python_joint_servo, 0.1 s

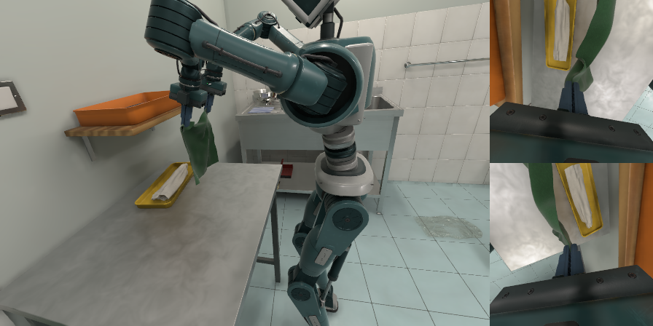R joints 134 24 -125 107 106 -60 -18, 484 -94 1148, 35 1 -94, 94 -1 35, 2. L joints 121 30 -110 106 95 -74 -15, 484 93 1144, 34 0 -94, -94 -1 -34, 2. Torso joints 473. Base. Camera 55 773 1330, 29 -86 -42, -96 -27 -10
right.servo_j([2.334, 0.424, -2.189, 1.860, 1.844, -1.053, -0.317])
right.gripper.move(0.002)
left.servo_j([2.105, 0.517, -1.916, 1.858, 1.656, -1.283, -0.263])
left.gripper.move(0.002)
torso.move(0.473)
base.move(0.000, 0.000, 0.000)

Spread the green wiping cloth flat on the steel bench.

right.servo_j([2.307, 0.422, -2.200, 1.831, 1.811, -1.036, -0.330])
left.servo_j([2.079, 0.505, -1.929, 1.832, 1.615, -1.258, -0.267])
left.gripper.move(0.001)
